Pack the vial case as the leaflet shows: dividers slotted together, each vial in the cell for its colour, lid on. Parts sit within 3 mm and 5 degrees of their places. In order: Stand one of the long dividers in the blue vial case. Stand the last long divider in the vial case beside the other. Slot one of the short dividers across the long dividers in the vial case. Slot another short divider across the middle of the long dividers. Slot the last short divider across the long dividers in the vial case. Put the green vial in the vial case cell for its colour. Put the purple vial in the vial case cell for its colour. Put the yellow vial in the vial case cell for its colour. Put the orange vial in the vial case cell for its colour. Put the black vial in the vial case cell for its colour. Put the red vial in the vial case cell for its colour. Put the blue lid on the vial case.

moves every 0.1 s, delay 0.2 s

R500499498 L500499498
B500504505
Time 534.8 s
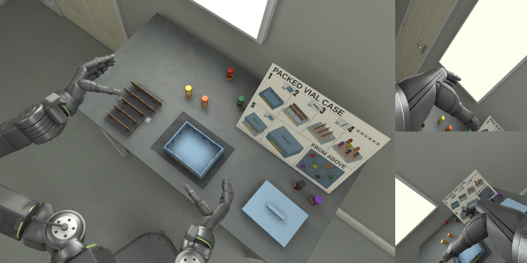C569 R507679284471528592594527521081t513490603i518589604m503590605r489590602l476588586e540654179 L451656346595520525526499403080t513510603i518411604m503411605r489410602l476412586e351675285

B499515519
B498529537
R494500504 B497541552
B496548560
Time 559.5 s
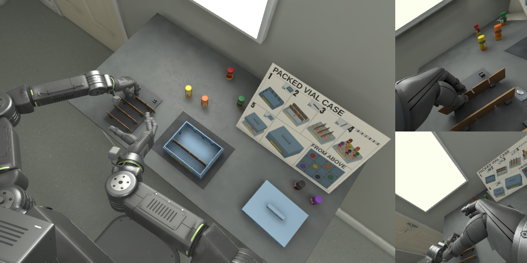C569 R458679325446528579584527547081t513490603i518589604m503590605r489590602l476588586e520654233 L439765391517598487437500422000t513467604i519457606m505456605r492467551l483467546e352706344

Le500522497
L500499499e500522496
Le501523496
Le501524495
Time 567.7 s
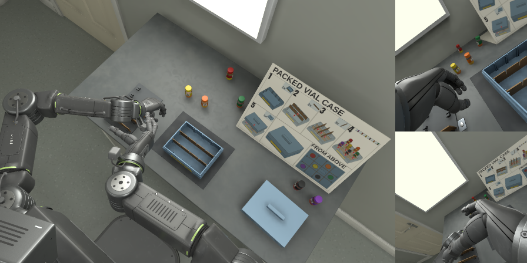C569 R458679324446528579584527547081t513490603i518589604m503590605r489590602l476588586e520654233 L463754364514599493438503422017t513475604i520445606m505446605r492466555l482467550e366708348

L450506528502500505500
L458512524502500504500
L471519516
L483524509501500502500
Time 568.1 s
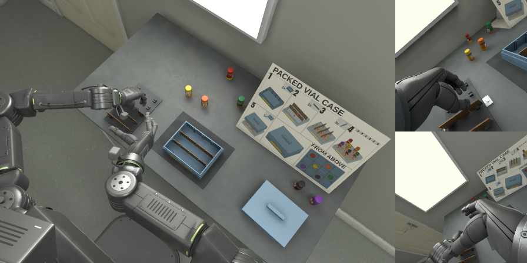C569 R458679324446528579584527547081t513490603i518589604m503590605r489590602l476588586e520654233 L445755375509599495438502422017t513475604i520445606m505446605r492466555l482467550e352706344

L492524503
L498520500
L500513498
hold
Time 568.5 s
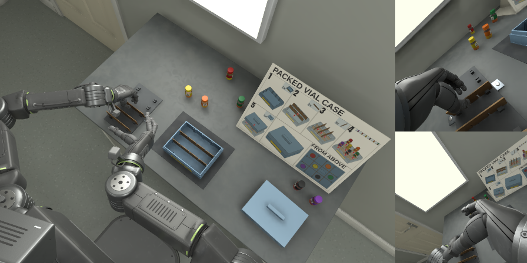C569 R458679325446528579584527547081t513490603i518589604m503590605r489590602l476588586e520654233 L437762380506600496437501422017t513475604i520445606m505446605r492466555l482467550e348707342

hold
hold
L500499499
hold
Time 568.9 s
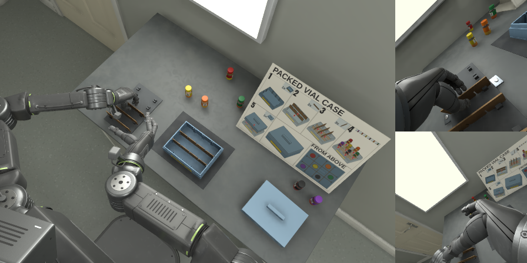C569 R458679325446528579584527547081t513490603i518589604m503590605r489590602l476588586e520654233 L437765379506600496437501422017t513475604i520445606m505446605r492466555l482467550e348708342

Lt500496500i500506499m500504500
L501498499i500506499
L501497499t500496500i500505500m500504500
Lt500496500i500504500m500504500
Lt500496500i500504500m500504500
Lt500496500i500505500m500504500
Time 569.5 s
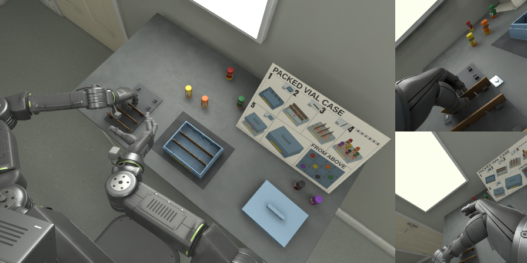C569 R458679325446528579584527547081t513490603i518589604m503590605r489590602l476588586e520654233 L437765380506600496437501422008t513471604i520451605m505450605r492466555l482467550e348708342

Lt500496500i500504500m500504500
Lt500496500i500504500m500504500
Lt500499500i500501500m500501500
Lt500494498i499503499m500501499
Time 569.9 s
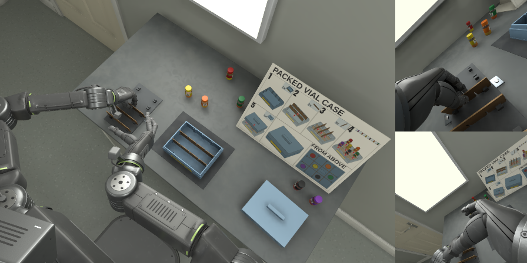C569 R458679325446528579584527547081t513490603i518589604m503590605r489590602l476588586e520654233 L437765380506600496437501422000t513468605i520455606m505455605r492466555l482467550e348708342

Lt501489496i498505498m500503498r500500498l501500498
Lt501486494i498506497m500505497
Lt501488495i499507497r500500497
Lt501488495i499508497m499506497l501500498
